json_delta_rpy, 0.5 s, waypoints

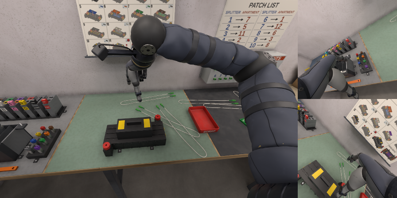R 497 -111 268, 0 0 -100, 100 0 0, 96, tips 15 -12 123, 24 105 124, 6 106 125, -10 40 66, -21 39 60. L 492 360 192, 0 0 -100, -100 0 0, 96, tips 15 12 123, 24 -105 124, 6 -106 125, -10 -40 66, -21 -39 60. Base. Head -20 39. Camera 132 -30 518, 73 -27 -63, -35 -94 0

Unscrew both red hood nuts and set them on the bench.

{"right": {"position": {"x": 0.6, "y": -9.8, "z": -11.5}, "rotation": {"roll": -0.1, "pitch": 0.0, "yaw": -4.0}, "grip": 0.93, "thumb": {"thumb_x": 0.0, "thumb_y": 10.0, "thumb_z": 1.0}, "index": {"index_x": 0.0, "index_y": -13.0, "index_z": 1.0}, "middle": {"middle_x": 0.0, "middle_y": -10.0, "middle_z": 0.0}, "ring": {"ring_x": -0.7, "ring_y": 0.2, "ring_z": -0.1}, "little": {"little_x": 0.3, "little_y": 0.1, "little_z": -0.1}}, "left": {"position": {"x": -4.8, "y": -24.2, "z": -2.9}, "rotation": {"roll": -0.1, "pitch": -0.1, "yaw": -9.5}, "grip": 0.93, "thumb": {"thumb_x": 0.0, "thumb_y": -10.0, "thumb_z": 1.0}, "index": {"index_x": 0.0, "index_y": 13.0, "index_z": 1.0}, "middle": {"middle_x": 0.0, "middle_y": 10.0, "middle_z": 0.0}, "ring": {"ring_x": -0.1, "ring_y": -0.1, "ring_z": 0.0}, "little": {"little_x": -0.2, "little_y": -0.1, "little_z": -0.5}}, "base": {"forward": 0.6, "left": 0.0, "turn_left": -0.1}}
